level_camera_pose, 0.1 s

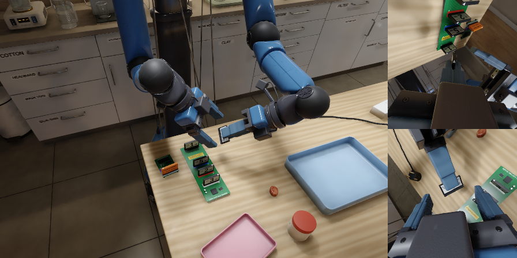R 55 466 477, 62 78 5, -23 24 -94, 84. L 92 478 473, -78 60 16, -61 -69 -38, 5. Camera 1445, 0 70 72, 100 0 0
R514616369562578505477524406084 L523619368422560516439431462005

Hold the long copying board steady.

R511617370564576491465519408084 L521619368424565509440436451000
